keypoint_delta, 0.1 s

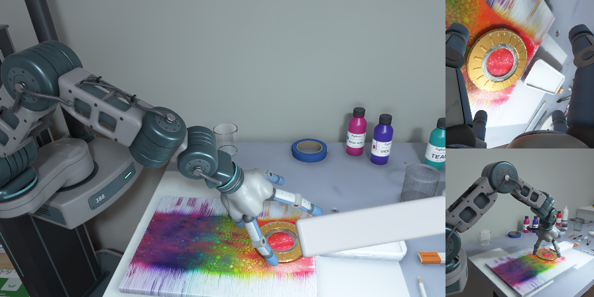R 70 534 595, 54 81 23, 82 -44 -37, 160, tips 0 -95 157, 93 0 158, 0 92 158, -93 0 157. Camera 634, -4 51 86, 100 8 0

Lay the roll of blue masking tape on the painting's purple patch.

R501467519499511474504490520t500501500i501500500m500501500r499500500
